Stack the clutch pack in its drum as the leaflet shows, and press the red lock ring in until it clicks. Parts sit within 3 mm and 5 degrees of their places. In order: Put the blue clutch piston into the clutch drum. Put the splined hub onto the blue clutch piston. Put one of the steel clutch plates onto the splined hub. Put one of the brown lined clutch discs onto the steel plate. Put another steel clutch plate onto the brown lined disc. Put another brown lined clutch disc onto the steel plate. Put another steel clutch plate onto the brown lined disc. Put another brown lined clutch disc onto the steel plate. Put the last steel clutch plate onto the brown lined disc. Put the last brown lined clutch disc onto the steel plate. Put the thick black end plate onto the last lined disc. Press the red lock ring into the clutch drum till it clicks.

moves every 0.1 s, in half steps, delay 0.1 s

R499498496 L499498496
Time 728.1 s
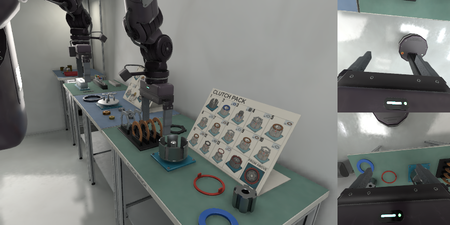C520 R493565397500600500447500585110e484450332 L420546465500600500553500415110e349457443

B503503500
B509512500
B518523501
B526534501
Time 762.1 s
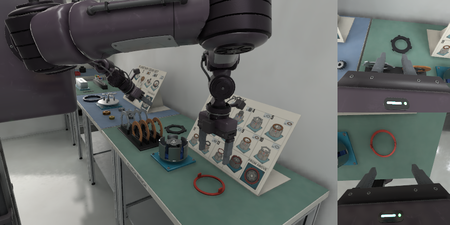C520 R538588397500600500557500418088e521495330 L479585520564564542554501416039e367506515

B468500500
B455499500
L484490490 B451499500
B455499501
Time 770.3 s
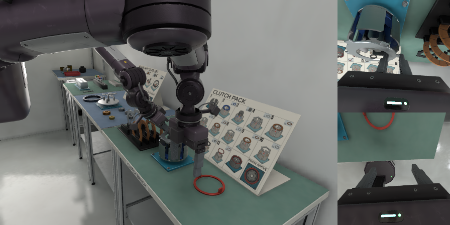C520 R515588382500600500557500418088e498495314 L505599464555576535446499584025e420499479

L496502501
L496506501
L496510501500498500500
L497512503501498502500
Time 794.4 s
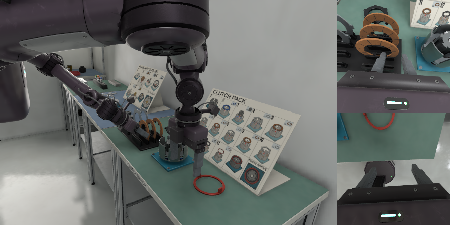C520 R515588382500600500557500418088e498495314 L479610480564565541554500416040e370536496

L510512505
L505506503
L501502502
hold
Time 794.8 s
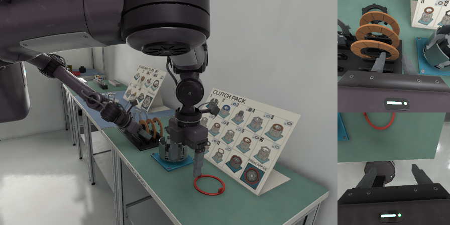C520 R515588382500600500557500418088e498495314 L481612481564564541554500416040e372538495

hold
L498498499500500500460
hold
hold
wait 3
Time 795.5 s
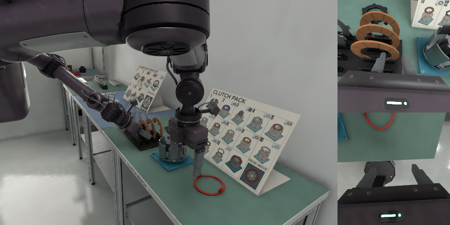C520 R515588382500600500557500418088e498495314 L481612481564565541554500416032e372538495

hold
hold
hold
L498490499
L498478499502500499500
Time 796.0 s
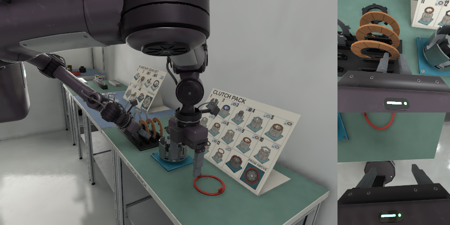C520 R515588382500600500557500418088e498495314 L481612481564565541553500416024e372538495

L495458497504504501500e497482509
L493440496510510505500
L489428491521524515500
L485422486534540521500
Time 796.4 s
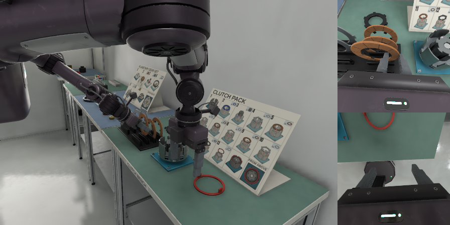C520 R515588382500600500557500418088e498495314 L480602480565564541548507412024e370534497

L489430483547554530500
L495446483555564536500e514460512
L508462485560568539500e530462510
L519476486560570540500e542470506
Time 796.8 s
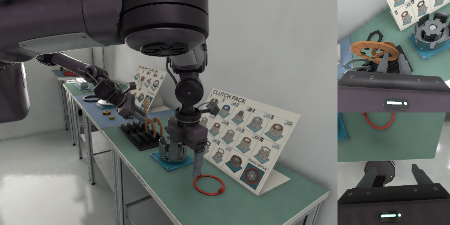C520 R515588382500600500557500418088e498495314 L478588477567565536501547412024e369526500

L526486484560570540500e554472500
L532492480560570539500e562470498
L537496478560570539500e571472491
L541500477561570538500e579468485
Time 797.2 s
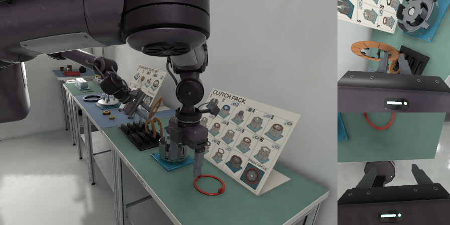C520 R515588382500600500557500418088e498495314 L485586473564570531444571457024e379519500

L544502474561570538500
L545504476560570539500
L543512477560570539500
L541522477560570539500
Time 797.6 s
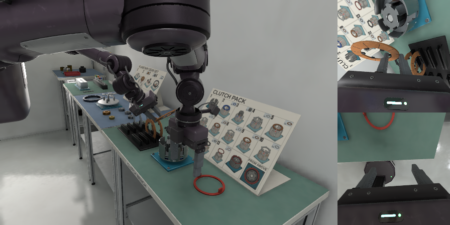C520 R515588382500600500557500418088e498495314 L496587468560574531420553527024e397512496

L536532481556566535500
L532538482551560533500e569482452
L523536487539548526500e553486455
L514530492525532515500
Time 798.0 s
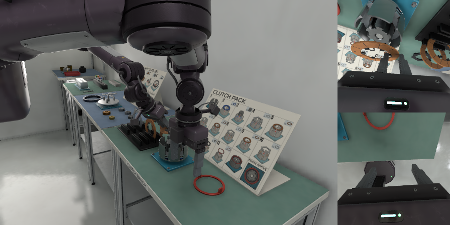C520 R515588382500600500557500418088e498494314 L504595464555576535438510578024e413507486

L503522497512516507500
L498508501
L496502499500502500500
hold
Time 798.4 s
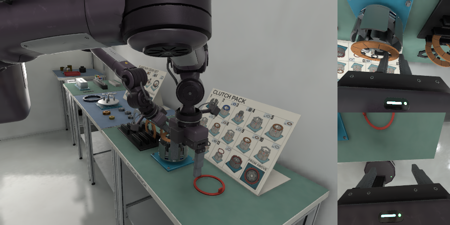C520 R515588382500600500557500418088e498495314 L506600463555576535446500584024e418507482

L498498499
hold
hold
L496502501500498500500
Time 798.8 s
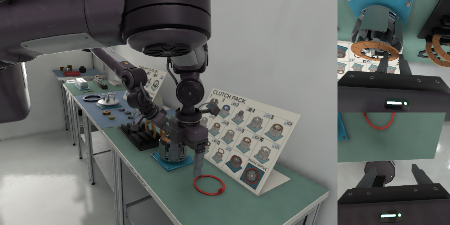C520 R515588382500600500557500418088e498495314 L506600463555576535447500585024e418507481

L496506501
L496510499501498498500
L496512499
L498510499
